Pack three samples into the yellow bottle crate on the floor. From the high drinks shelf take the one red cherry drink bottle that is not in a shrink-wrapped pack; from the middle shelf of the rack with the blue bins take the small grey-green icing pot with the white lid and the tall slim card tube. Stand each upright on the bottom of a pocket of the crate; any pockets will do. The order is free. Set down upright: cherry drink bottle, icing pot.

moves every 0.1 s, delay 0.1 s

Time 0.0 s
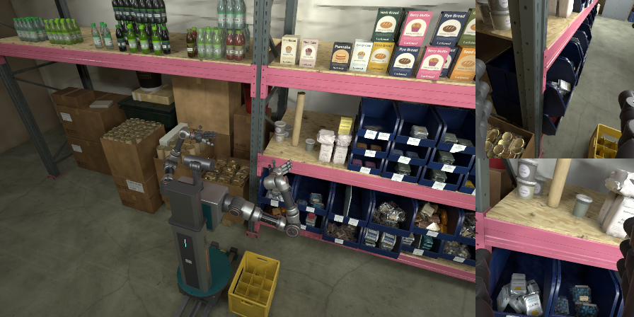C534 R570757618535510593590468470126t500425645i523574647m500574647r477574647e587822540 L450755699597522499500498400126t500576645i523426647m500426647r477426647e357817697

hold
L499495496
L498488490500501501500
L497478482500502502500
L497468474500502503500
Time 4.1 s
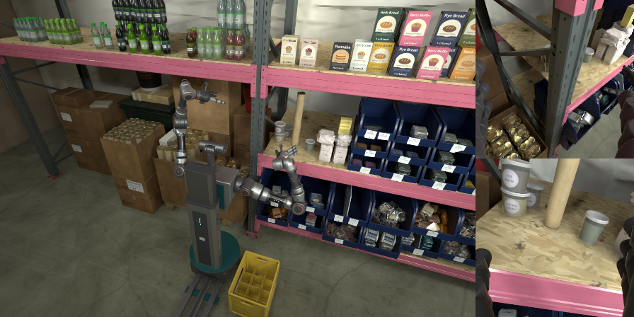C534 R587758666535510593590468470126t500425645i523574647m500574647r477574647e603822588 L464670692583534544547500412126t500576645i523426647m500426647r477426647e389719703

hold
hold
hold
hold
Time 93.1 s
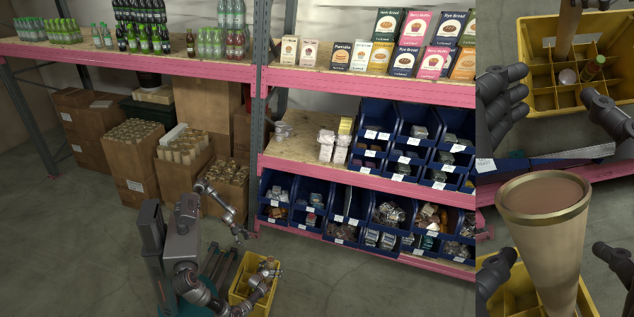C534 R560941553555532577582500442076t500452645i523602629m500546646r477602629e492891438 L512923594560572464448500415051t500535645i523466647m500466647r477467646e424840664

hold
hold
hold
hold
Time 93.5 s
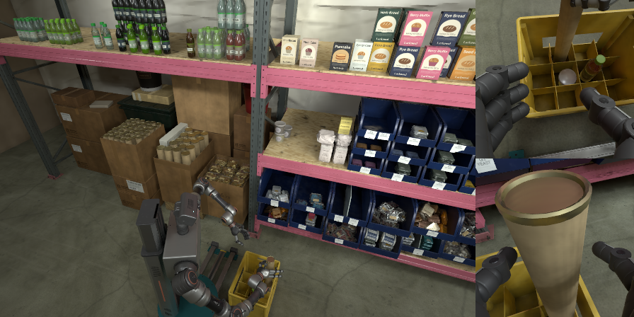C534 R560941553555532577582500442076t500452645i523602629m500546646r477602629e492891438 L512923594560572464448500415051t500535645i523466647m500466647r477467646e424840664

hold
hold
hold
hold
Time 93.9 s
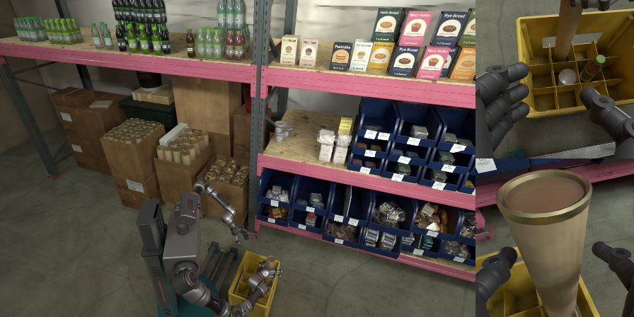C534 R560941553555532577582500442076t500452645i523602629m500546646r477602629e492891438 L512923594560572464448500415051t500535645i523466647m500466647r477467646e424840664

hold
hold
hold
hold
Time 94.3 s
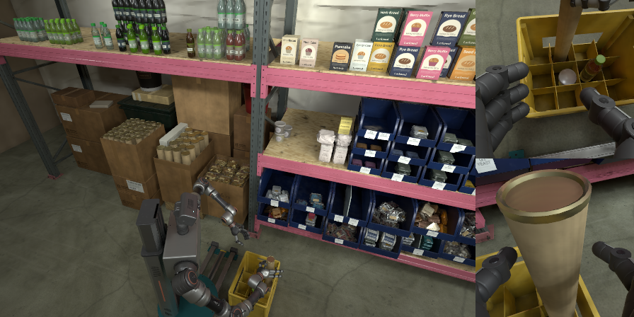C534 R560941553555532577582500442076t500452645i523602629m500546646r477602629e492891438 L512923594560572464448500415051t500535645i523466647m500466647r477467646e424840664

hold
hold
hold
hold
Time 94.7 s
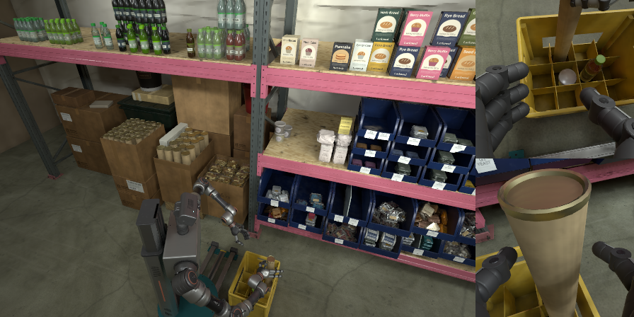C534 R560941553555532577582500442076t500452645i523602629m500546646r477602629e492891438 L512923594560572464448500415051t500535645i523466647m500466647r477467646e424840664

hold
hold
hold
hold
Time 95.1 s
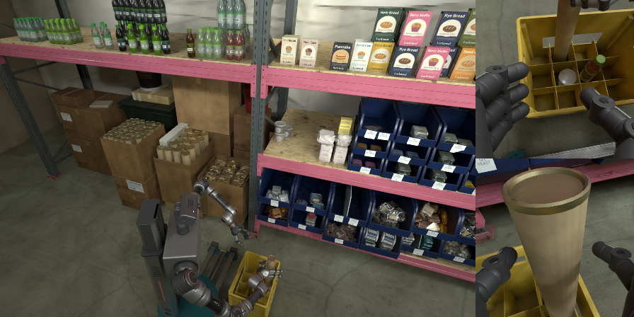C534 R560941553555532577582500442076t500452645i523602629m500546646r477602629e492891438 L512923594560572464448500415051t500535645i523466647m500466647r477467646e424840664

hold
hold
hold
hold
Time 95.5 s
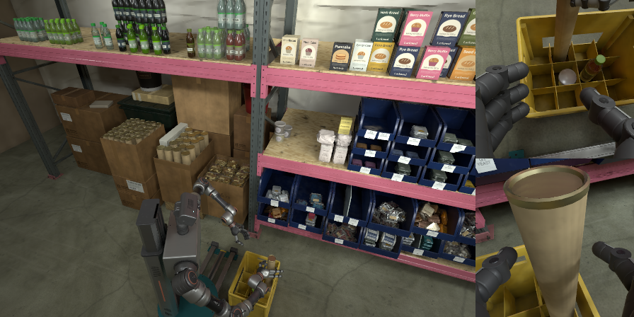C534 R560941553555532577582500442076t500452645i523602629m500546646r477602629e492891438 L512923594560572464448500415051t500535645i523466647m500466647r477467646e424840664

hold
hold
hold
hold
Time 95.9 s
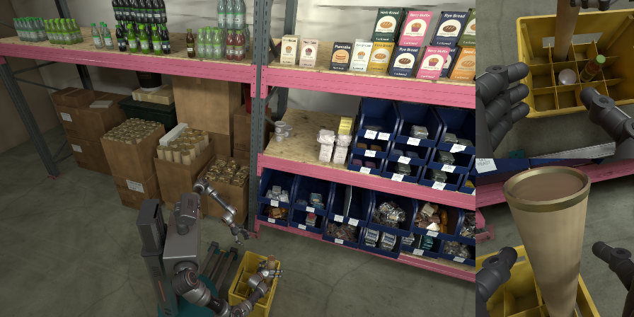C534 R560941553555532577582500442076t500452645i523602629m500546646r477602629e492891438 L512923594560572464448500415051t500535645i523466647m500466647r477467646e424840664

hold
hold
hold
hold
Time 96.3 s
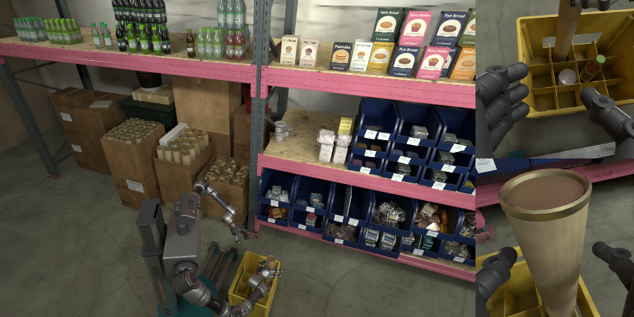C534 R560941553555532577582500442076t500452645i523602629m500546646r477602629e492891438 L512923594560572464448500415051t500535645i523466647m500466647r477467646e424840664

hold
hold
R500499500
R496496494
R491493488
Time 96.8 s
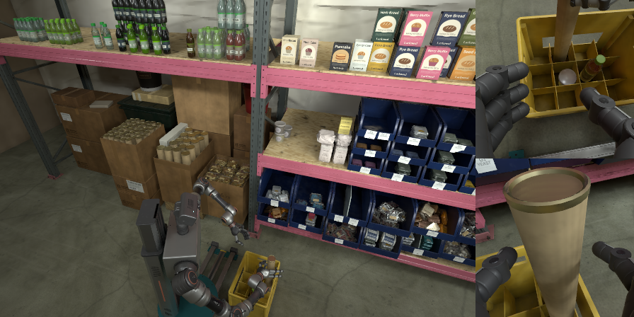C534 R559940552555532577582500442076t500452645i523602629m500546646r477602629e492891438 L512923594560572464448500415051t500535645i523466647m500466647r477467646e424840664

R487489482
R484486478
R478484472499499501500
R474484466496497503500
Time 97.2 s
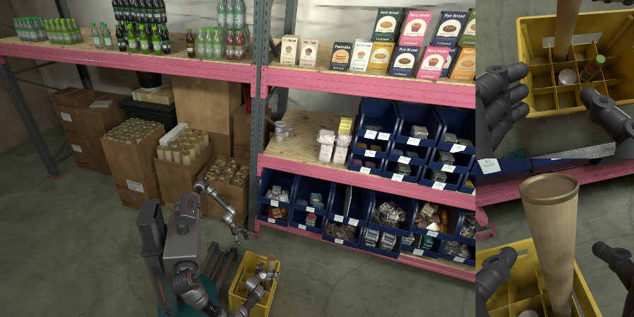C534 R553935544554533577582500442076t500452645i523602629m500546646r477602629e485895429 L512923594560572464448500415051t500535645i523466647m500466647r477467646e424840664

R475489460494495504500
R479495458493494505500
R485498465493495505500
R490498475495496504500
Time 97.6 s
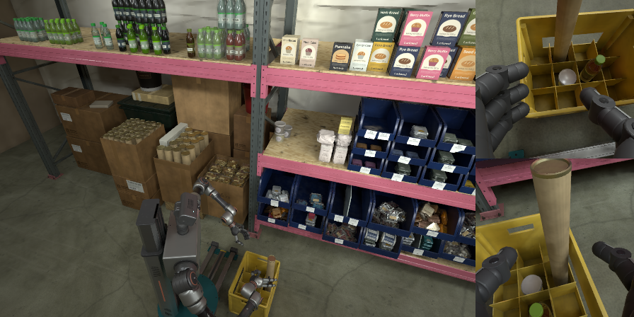C534 R543931526547543577585500448076t500452645i523602629m500546646r477602629e480892409 L512923594560572464448500415051t500535645i523466647m500466647r477467646e424840664

R495499488
R499500496
hold
hold
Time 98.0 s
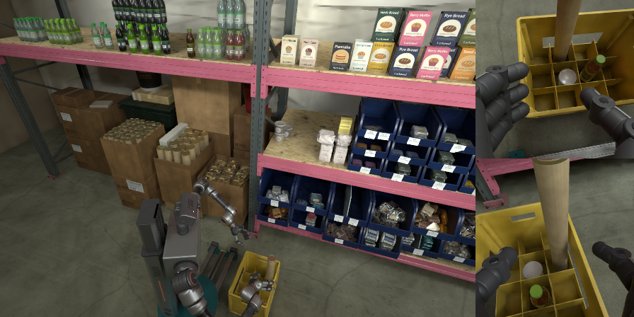C534 R541931521544547576586500450076t500452645i523602629m500546646r477602629e482887402 L512923594560572464448500415051t500535645i523466647m500466647r477467646e424840664

hold
hold
hold
hold
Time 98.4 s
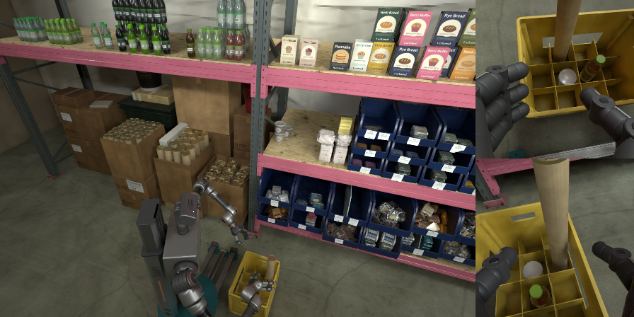C534 R541931521544547577587500450076t500452645i523602629m500546646r477602629e482887402 L512923594560572464448500415051t500535645i523466647m500466647r477467646e424840664

hold
hold
hold
hold
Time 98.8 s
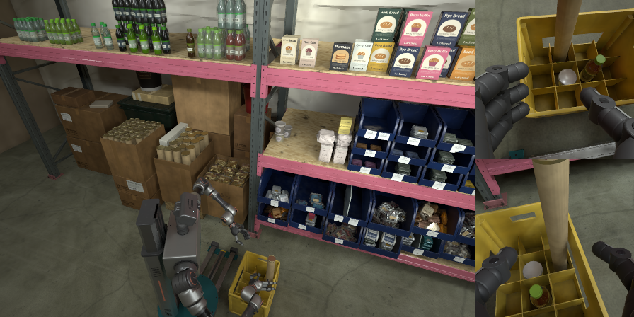C534 R541931521544547577587500450076t500452645i523602629m500546646r477602629e482887402 L512923594560572464448500415051t500535645i523466647m500466647r477467646e424840664

done
